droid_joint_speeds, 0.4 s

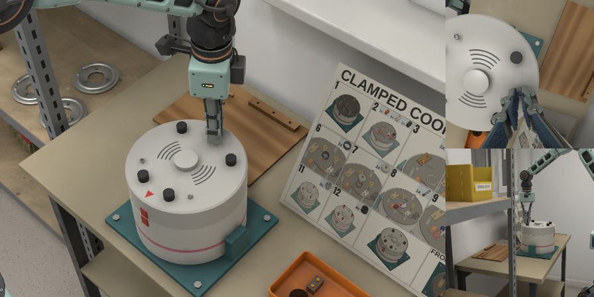R joints 2 26 2 99 -1 55 50, 524 0 920, 0 0 -100, 75 66 0, 8. Torso joints 288. Base. Camera 43 -602 1754, 42 51 -75, 76 -65 -2

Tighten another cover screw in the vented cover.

[-0.34, -0.01, -0.42, 0.02, 0.21, -0.02, 1.78, 1.00, 0.000, 0.000, 0.000, 0.000]
